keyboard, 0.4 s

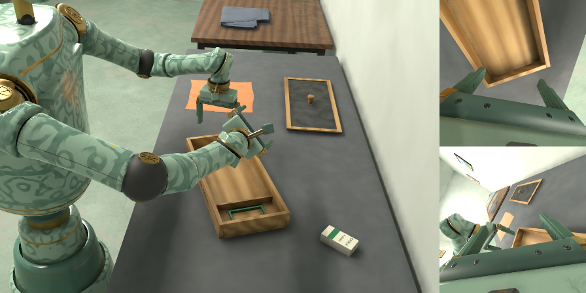R 115 675 1086, 38 23 90, 63 65 -43, 110. L 13 780 1269, 0 100 -1, -94 0 33, 110. Base. Camera 897, 1 57 82, 100 -2 0

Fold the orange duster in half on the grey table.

R> d8 f40 w10 k17 e11
